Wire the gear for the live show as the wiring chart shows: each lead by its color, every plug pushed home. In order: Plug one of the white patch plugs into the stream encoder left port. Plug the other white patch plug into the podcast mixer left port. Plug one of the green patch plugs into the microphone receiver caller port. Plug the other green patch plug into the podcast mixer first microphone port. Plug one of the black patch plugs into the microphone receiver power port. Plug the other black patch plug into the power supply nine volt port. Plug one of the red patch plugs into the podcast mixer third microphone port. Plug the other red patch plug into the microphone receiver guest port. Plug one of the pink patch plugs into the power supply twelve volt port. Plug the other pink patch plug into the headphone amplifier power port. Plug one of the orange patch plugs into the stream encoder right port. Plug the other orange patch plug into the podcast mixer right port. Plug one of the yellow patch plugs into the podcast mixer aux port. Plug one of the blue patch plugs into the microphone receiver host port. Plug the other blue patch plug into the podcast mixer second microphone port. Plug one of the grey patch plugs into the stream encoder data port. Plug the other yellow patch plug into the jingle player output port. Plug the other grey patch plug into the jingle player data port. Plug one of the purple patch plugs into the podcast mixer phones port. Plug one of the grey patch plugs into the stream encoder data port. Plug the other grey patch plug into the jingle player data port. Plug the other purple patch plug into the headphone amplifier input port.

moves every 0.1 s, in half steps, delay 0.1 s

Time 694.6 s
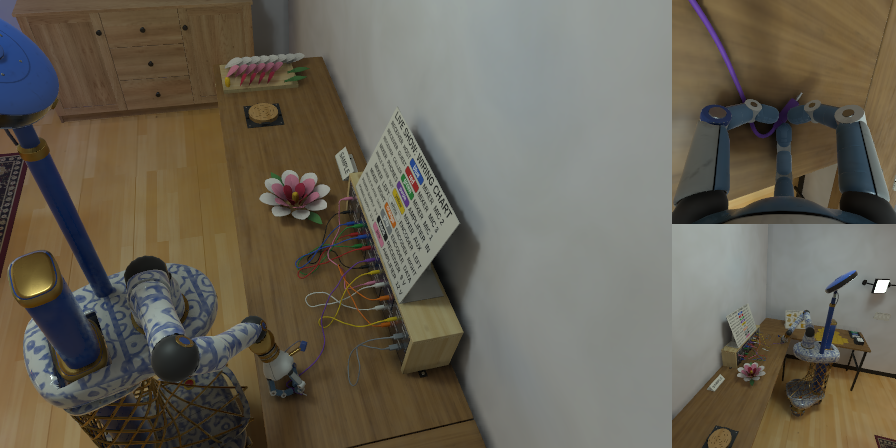C548 R492854404547583470486473405009t500486633i511506633m490506633e432747372

R500508496t500505500i499500500m500499500
Rt500503498i496498498m503497497
Rt500505496i494497496m506496495
hold
R500504496
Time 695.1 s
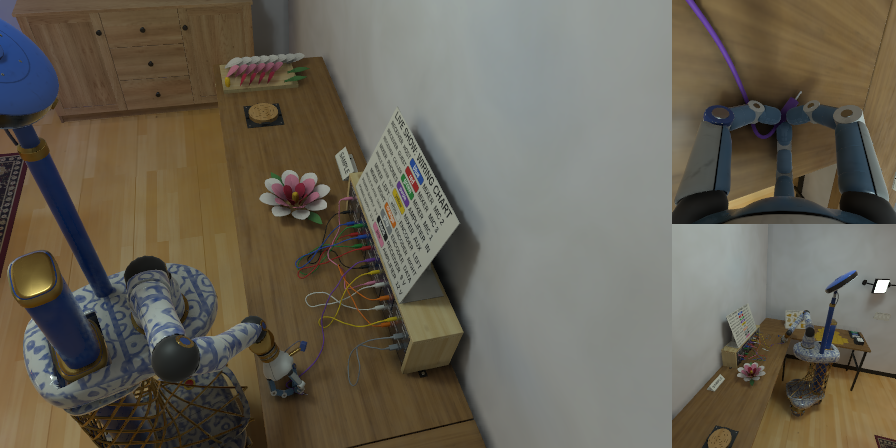C548 R492855404547583469486473405007t500487633i510505631m491506633e432747372

R500498496
R500490496
R501484497t500506497i496498498m507495495
R500476500t500506496i495498498m508494494
R500466500i495498498e487472505
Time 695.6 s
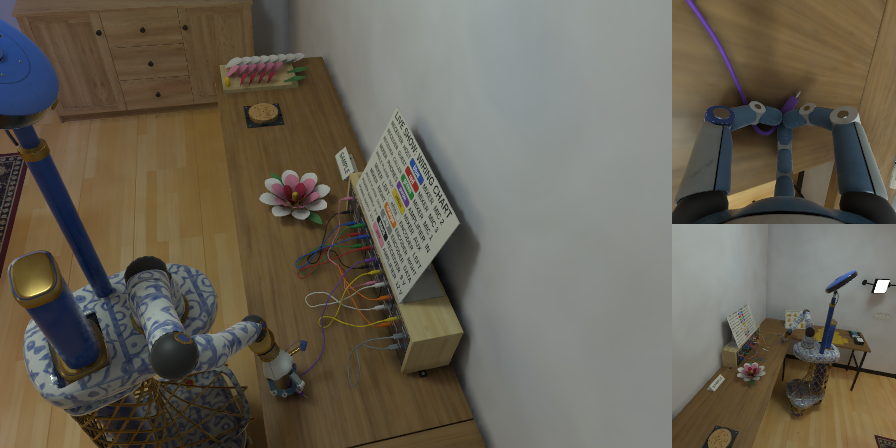C548 R492851403546583469486472405002t500489632i506503630m492506632e431743373

R500458500t500505496i495497497m508494494
R500452500t500506496i495497497m509494493
R500442500t500507496i494497496m510493493
R500436500e471440523
R500438500m510493492e468444522
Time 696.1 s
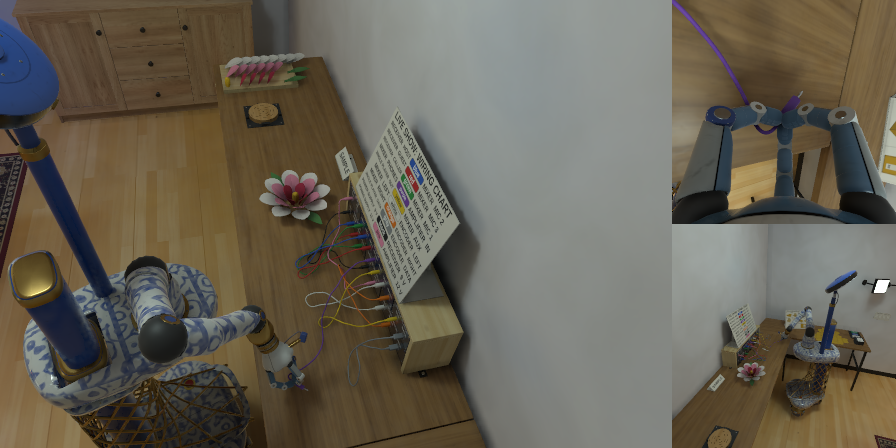C548 R492836403547583469486472405001t500490633i505503630m492506633e425730377

R501448502t500508495i492496495m512492491e473452522
R501462502i493497496m510493492
R500476500
R502488499m511493491
hold
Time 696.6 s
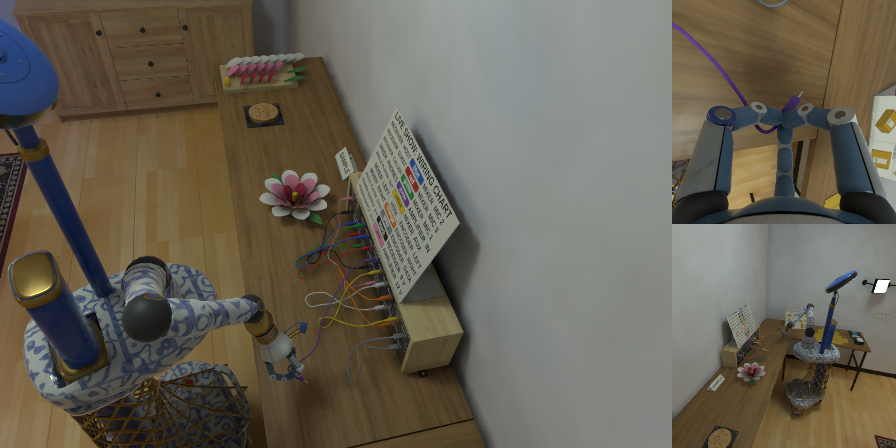C548 R492829403546583469486472405001t500490633i505503630m492506633e421721381

hold
hold
R503488518501496502500
R509474537502492506500
R516460558504488509500e508466536
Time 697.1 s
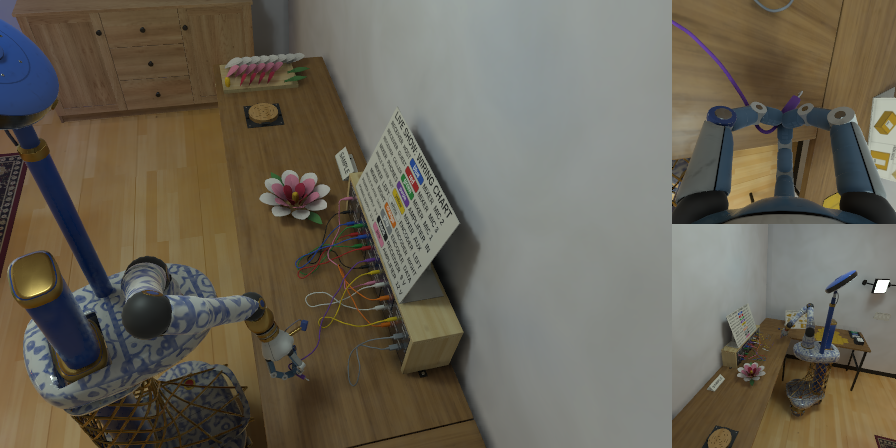C548 R493826407546584470489472405001t500490633i505503630m492506633e421719384

R521448576506486510500e509464542
R523442586507484512500i492496495m511492491e510464544
R525438591507484512500t500509493i491495493m513491489e513470540
R525440596506482510500t500510493i490495492m514491488e517480536
R521444597506482508500t500511492m515490487e524488531
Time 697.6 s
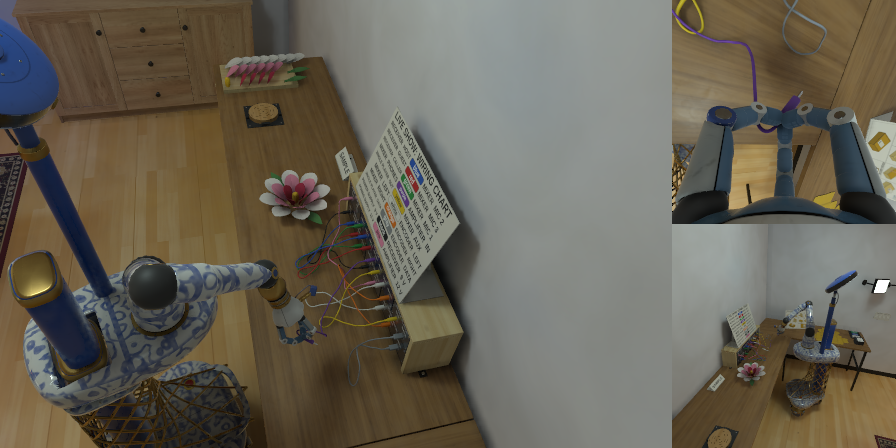C548 R499812429541589481505477403001t500490633i505502630m492506634e424710394

R518450601503482507500i489494492e530494531
R517456603502482504500e536496535
R514462607501480497500t500509493i491495493m513491489e537494541
R510466611500480496500t500508494i493496495m511492491e536492545
R507468610500480494500e537494552
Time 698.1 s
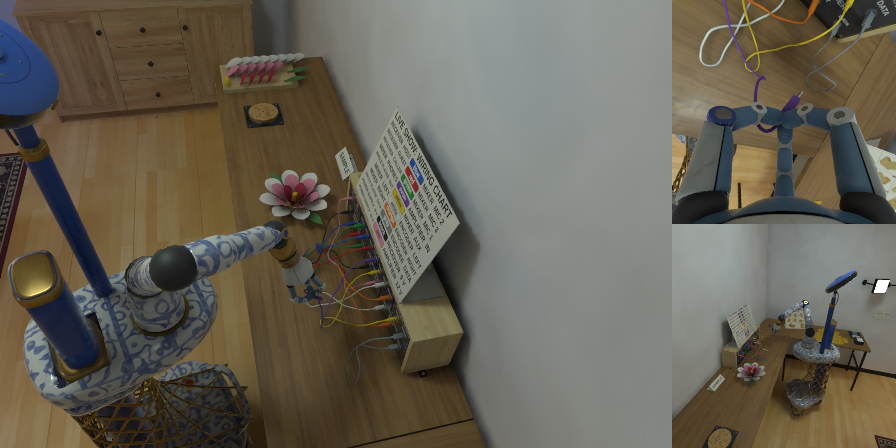C548 R503801457542590488522478405001t500490633i505502631m493506634e434708405

R508470612499480492500e538496554
R506472608499480492500
R507474610501480491500
R506478612501482491500
R506484612500482489500t500509494i492496494m512492490
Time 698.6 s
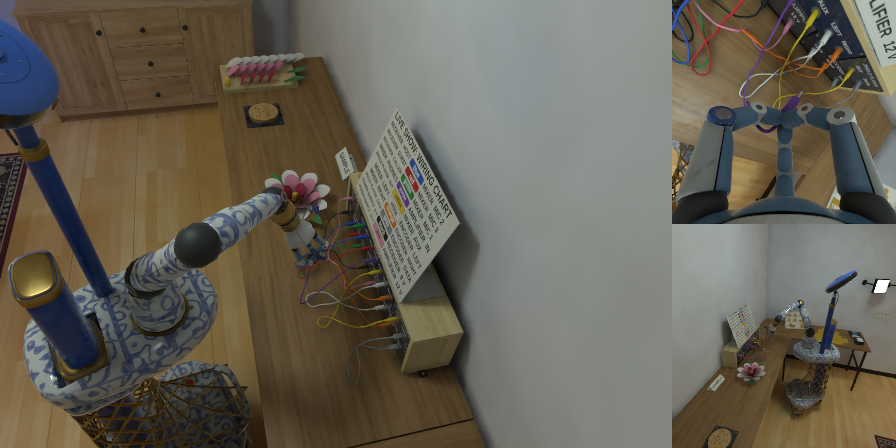C548 R505794486549587495536474410001t500490633i505502631m493506634e443708420

R504494613502482488500t500510493i491495493m513491489e541514567
R502506614501484487500t500511492i490495492m514490488e543522571
R503518610503486486500i489494491m515490487e541526576
R501526610502488484500e539530581
R499530607502488484500e537534584
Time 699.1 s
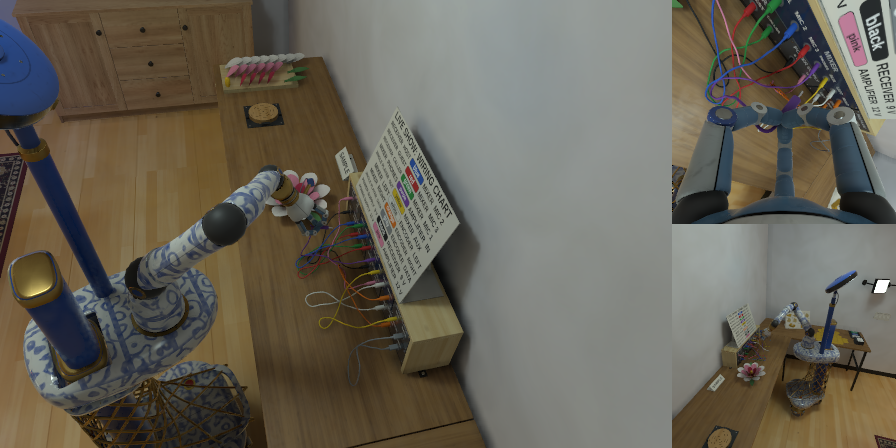C548 R506796516559581502544469416000t500490633i505502630m493506634e454713441

R499536607502488484500e534540586
R505540604503488486500e529546585
R510542600504490488500e525552581
R516548589504492490500e523558575
R524556577502494490500e522562567
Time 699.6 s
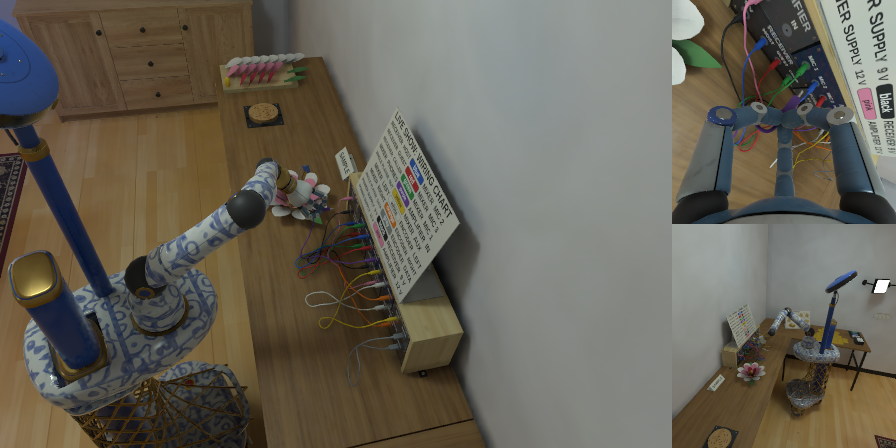C548 R508806542567574508548465419000t500490633i505502630m493506634e462726463

R534560561
R542560548
R547558534
R546550522
R542540513
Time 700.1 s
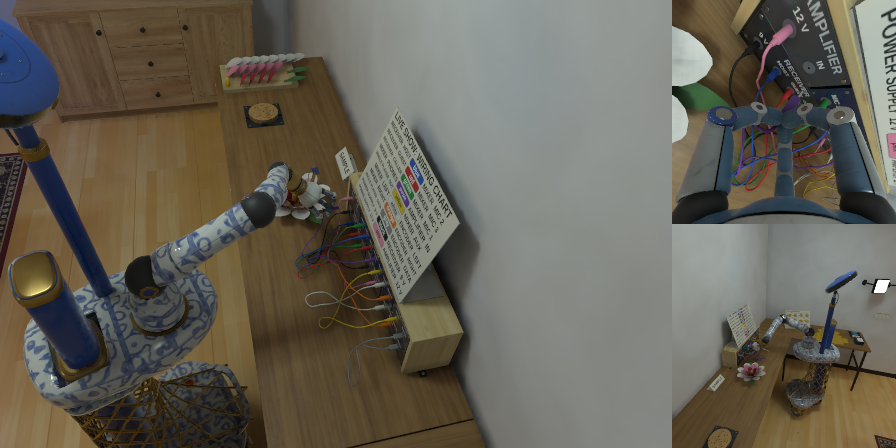C548 R518821555569572509548464420000t500490633i505502630m493506634e466742476

R535530505
R520518502
Rt500510493i491495493m513491489
Rt500508494i493496495m511492491
hold
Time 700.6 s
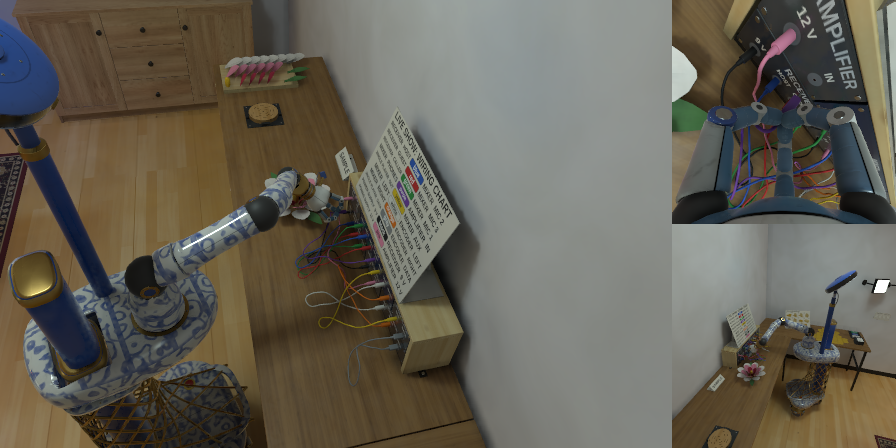C548 R523825556569572510548464420001t500490633i505502631m493505634e467746477

hold
R504498500
R509496501501500502500
R512496502502502504500
R512496502
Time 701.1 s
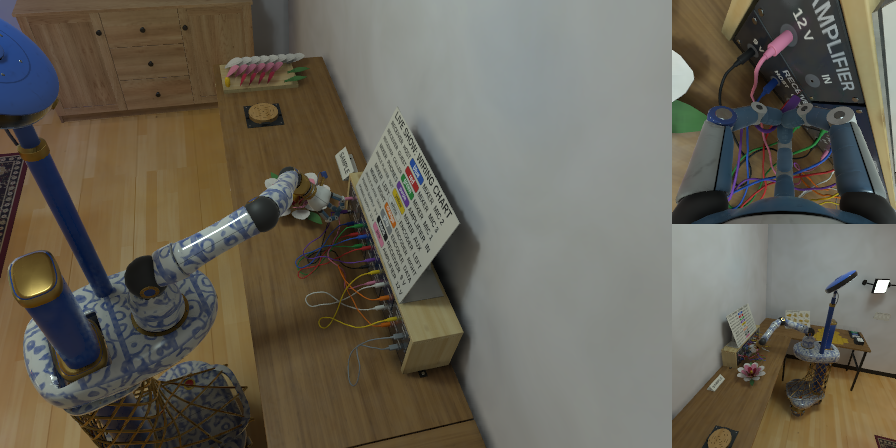C548 R524825556568573510548465420001t500490633i505502631m493505634e467746477

R512498502501502502500
R512496502501502502500
R511496500
R511496500501500502500
R511498500
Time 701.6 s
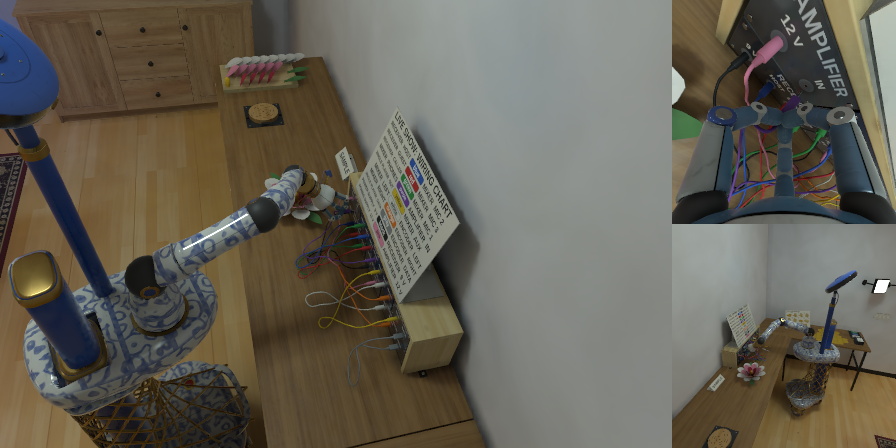C548 R527824556567574509548467419001t500490633i505502631m493505634e467747477

R509500501
R507502501
R507502501
R506500500
R506500500
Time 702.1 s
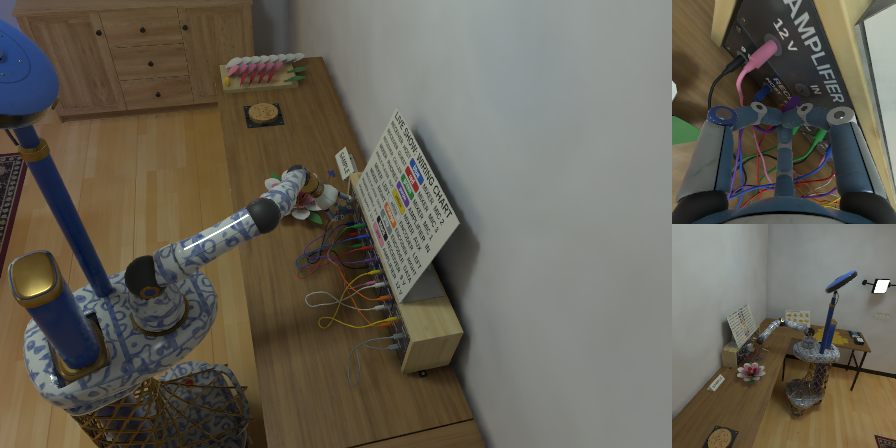C548 R529825557567574509548467419001t500490633i505502631m493505634e467748478

R509500501
R510500502
R512498504t500509494i492496494m512492490
R512498502t500510493i491496493m513491489
R512500502t500511492i489495492m514491487
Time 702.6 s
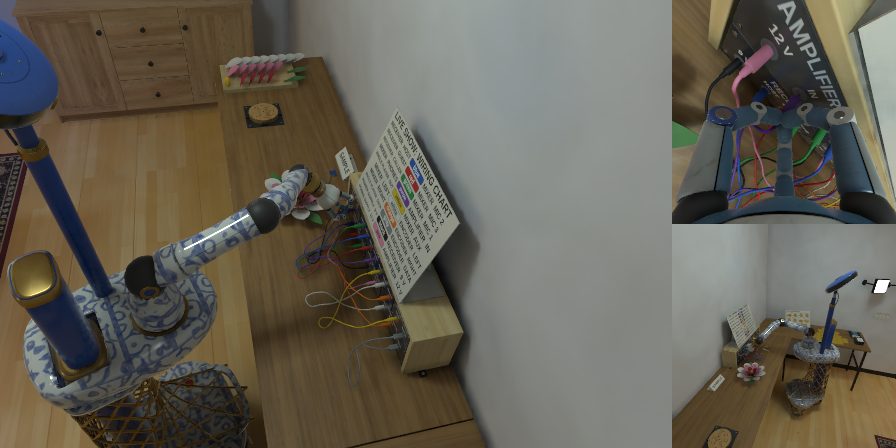C548 R531825557566574509548467419001t500490633i505502630m493505634e467749478

R512500502m515490487
R513500501
R515500500
R516500502
R518502501500502500500
